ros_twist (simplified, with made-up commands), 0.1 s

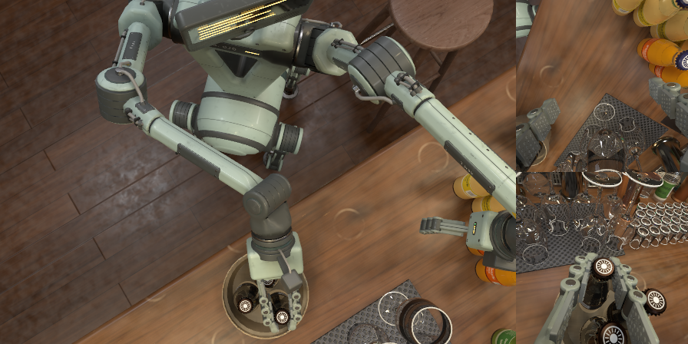R 663 230 162, 77 29 -56, 35 -94 0, 25. L 456 492 195, 0 0 -100, 0 100 0, 116. Camera 536 160 953, -14 -4 -99, -23 97 0

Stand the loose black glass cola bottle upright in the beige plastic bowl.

right_twist: {linear: {x: -0.001, y: 0.003, z: -0.015}, angular: {x: 0.00, y: 0.00, z: 0.00}}
right_gripper: {position: 0.037}
left_twist: {linear: {x: 0.000, y: 0.000, z: 0.000}, angular: {x: 0.00, y: 0.00, z: 0.00}}
left_gripper: {position: 0.116}
